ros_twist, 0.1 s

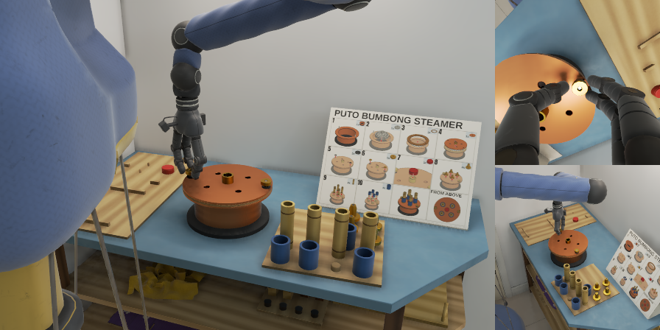R 603 -173 140, 0 -1 -100, 78 63 0, 30, tips 0 -26 176, 15 27 178, -15 26 178. Base. Camera -616 -450 696, 91 9 -40, 10 -100 0

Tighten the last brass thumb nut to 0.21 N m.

twist: {linear: {x: 0.006, y: 0.002, z: -0.002}, angular: {x: -0.04, y: 0.04, z: 1.77}}
gripper: {position: 0.033}
thumb: {thumb_x: 0.000, thumb_y: -0.011, thumb_z: -0.003}
index: {index_x: 0.000, index_y: 0.000, index_z: 0.000}
middle: {middle_x: 0.000, middle_y: 0.000, middle_z: 0.000}
cmd_vel: {linear: {x: 0.000, y: 0.000}, angular: {z: 0.00}}
